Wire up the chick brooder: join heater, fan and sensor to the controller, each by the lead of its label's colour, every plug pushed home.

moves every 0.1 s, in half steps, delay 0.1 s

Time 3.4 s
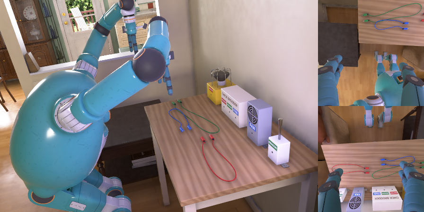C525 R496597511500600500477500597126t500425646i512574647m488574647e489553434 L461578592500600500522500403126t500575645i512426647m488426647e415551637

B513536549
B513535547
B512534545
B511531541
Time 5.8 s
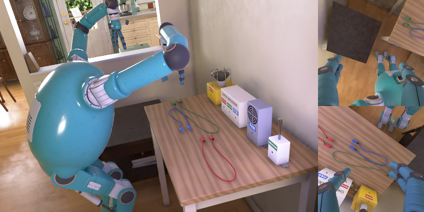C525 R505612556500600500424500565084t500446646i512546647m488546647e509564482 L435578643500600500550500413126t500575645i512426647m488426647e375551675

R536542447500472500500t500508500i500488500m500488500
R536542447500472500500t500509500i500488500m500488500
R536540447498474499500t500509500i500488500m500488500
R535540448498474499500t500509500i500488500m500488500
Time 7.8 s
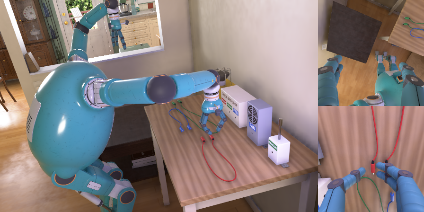C525 R541653504500600500402500480024t500479645i512520646m488520646e494577448 L435578643500600500550500413126t500575645i512426647m488426647e375551675

hold
R499500502
R495510506t500506498i500496499m500496499
R490520511t500502500i500498500m500498500
R491528509t500508497i500494498m500494498
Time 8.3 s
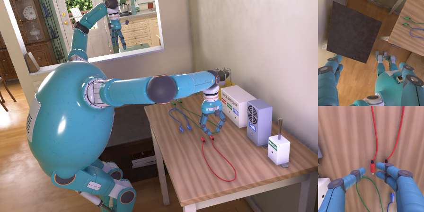C525 R540655505500600500402500480019t500482644i512518646m488518646e495578449 L435578643500600500550500413126t500575645i512426647m488426647e375551675

R495530506t500498501i500501501m500501501e507500508
R496526503t500506498i500495499m500495499
R499520502t500497502i500502501m500502501
hold
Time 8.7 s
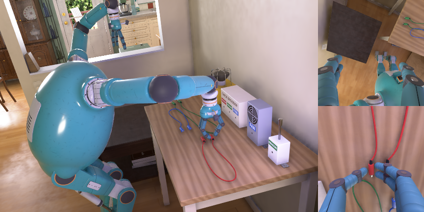C525 R539660506500600500402500480013t500485644i512515646m488515646e496578450 L435578643500600500550500413126t500575645i512426647m488426647e375551675

R500504500
hold
Rt500499500
Rt500504500i500497500m500497500
R501506498t500505500i500496500m500496500
R504514497t500505500
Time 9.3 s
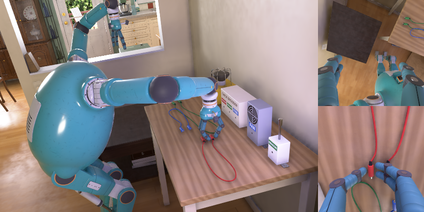C525 R539661506500600500402500480019t500482646i512518646m488518646e496579450 L435578643500600500550500413126t500575645i512426647m488426647e375551675

R501512498500502500500t500505500i500496500m500496500
Rt500499500i500496500m500499500
Rt500509496i500494498m500494498
Rt500519490i500486494m500486494
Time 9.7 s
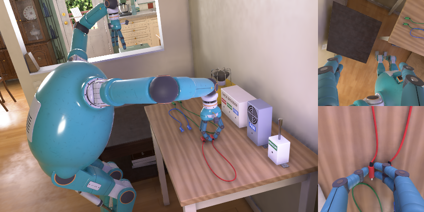C525 R539662506501600500402501481011t500486645i512514647m488514646e496579450 L435578643500600500550500413126t500575645i512426647m488426647e375551675

Rt500527485i500481491m500480491
Ri500481491
hold
Ri500480491
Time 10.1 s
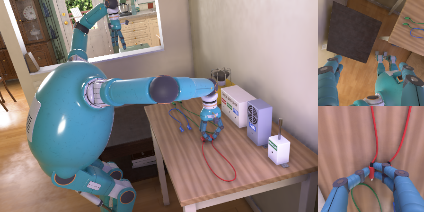C525 R539662506500600500402500481006t500489644i512513646m488513645e496579450 L435578643500600500550500413126t500575645i512426647m488426647e375551675

R501504498
R501494498
R500482500
R500468500t500521488i500482492m500482492
R500462500t500516493i500487495m500487495
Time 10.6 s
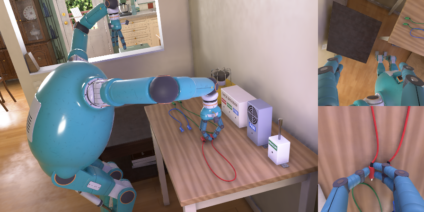C525 R539660506500600500402500481006t500489644i512513646m488513646e495578450 L435578643500600500550500413126t500575645i512426647m488426647e375551675

R500474500
Rt500516492i500486494
hold
hold
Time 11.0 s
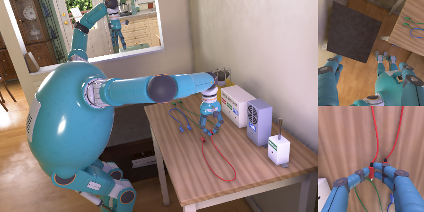C525 R539655506500600500402500481007t500489644i512513646m488513646e495577449 L435578643500600500550500413126t500575645i512426647m488426647e375551675

R502494514500510500500
R502488530500522500500
R502480548500534500500
R502476562501544498500
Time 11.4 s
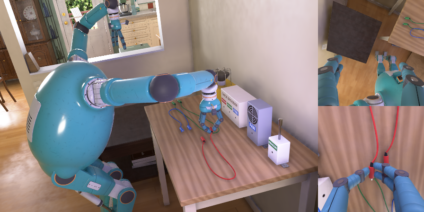C525 R539653512500600500400500496007t500489644i512513646m488513646e498578452 L435578643500600500550500413126t500575645i512426647m488426647e375551675

R503478569501550498500
R502484571502554501500
R503490573502556501500e534502551
R503496573501554498500e533498555
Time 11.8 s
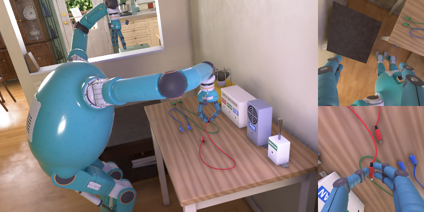C525 R540649527500600501407500536007t500489644i512513646m488513646e505579462 L435578643500600500550500413126t500575645i512426647m488426647e375551675

R503502573501554498500
R503506573501556498500
R504508572501556498500
R507508571503554499500
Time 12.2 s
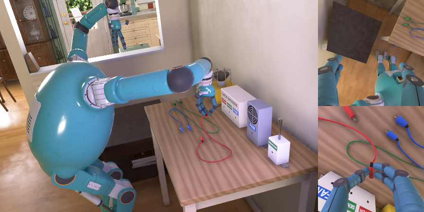C525 R541650543501600500429501570007t500489644i512513646m488513646e512580475 L435578643500600500550500413126t500575645i512426647m488426647e375551675

R513508567503552499500
R519510559500550500500
R534514544500542500500
R544516529501534498500e511506544
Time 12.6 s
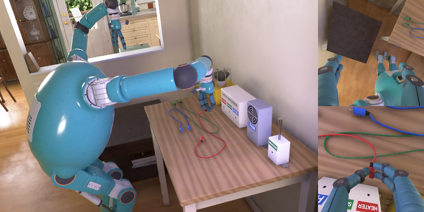C525 R545652556501600500459500591007t500489644i512513646m488513646e516583488 L435578643500600500550500413126t500575645i512426647m488426647e375551675

R544514516501526498500
R536510509501518498500
R519506503
R506502501500502500500
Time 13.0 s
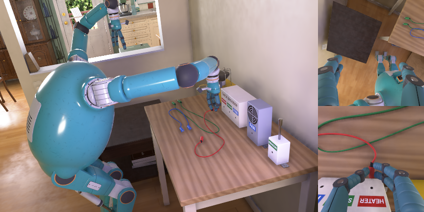C525 R552655559501600500472500596007t500489644i512513646m488513646e517584493 L435578643500600500550500413126t500575645i512426647m488426647e375551675

hold
hold
R506498501
R512498504500502500500
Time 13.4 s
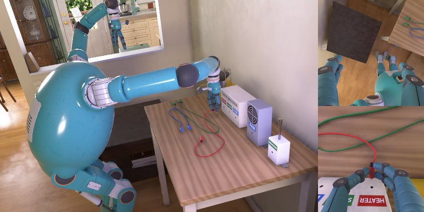C525 R553655559501600500472500596007t500489644i512513646m488513646e517585494 L435578643500600500550500413126t500575645i512426647m488426647e375551675

R511496505
R511496505
R512498504
R513500502
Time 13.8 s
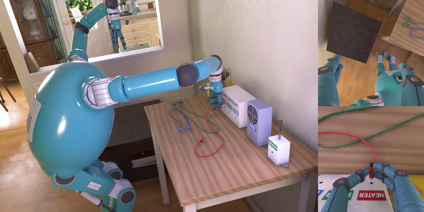C525 R556654560501600500473500596007t500489644i512513646m488513646e517585496 L435578643500600500550500413126t500575645i512426647m488426647e375551675

R513500502
R510500503
R510500503
R508500502
